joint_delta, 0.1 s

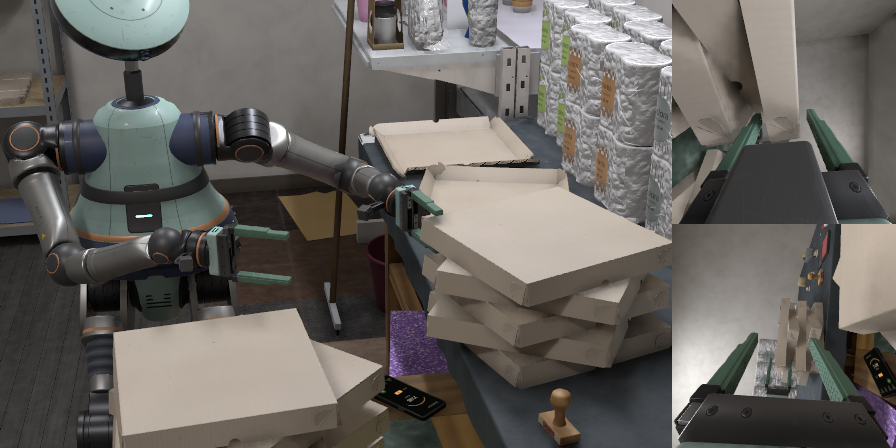R joints 49 -14 -45 71 -123 27 63, 540 266 187, 42 91 0, 1 0 -100, 76. L joints 144 128 -133 117 24 -21 128, 455 562 181, 96 27 -1, 1 -1 100, 66. Torso joints 212. Camera 2247 164 979, -91 11 -39, 13 99 -3

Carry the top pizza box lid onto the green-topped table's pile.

L499501501501500500500465
